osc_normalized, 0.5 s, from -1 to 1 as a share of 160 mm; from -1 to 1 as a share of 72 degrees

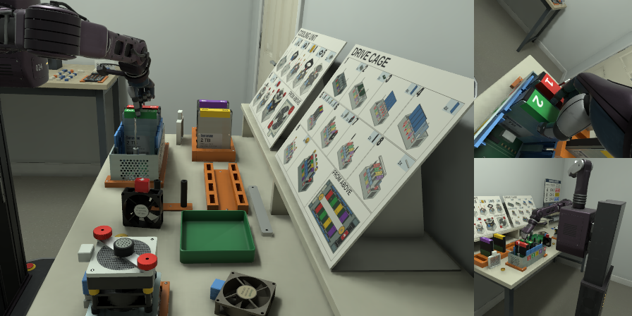R 386 -55 152, 8 1 -100, 1 100 1, 20, tips 13 17 104, 13 62 105, 5 37 60, -8 34 54, -18 34 48. Base. Camera 523 -1162 458, 12 92 -37, 99 -11 6

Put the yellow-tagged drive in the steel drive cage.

[0.292, 0.055, 0.214, -0.001, 0.005, 0.000, 0.49, 0.000, 0.000, 0.000, 0.001, 0.000, 0.004, 0.002, -0.006, 0.005, 0.000, -0.001, 0.006, 0.006, -0.006, 0.010, 0.000, 0.000, 0.000]
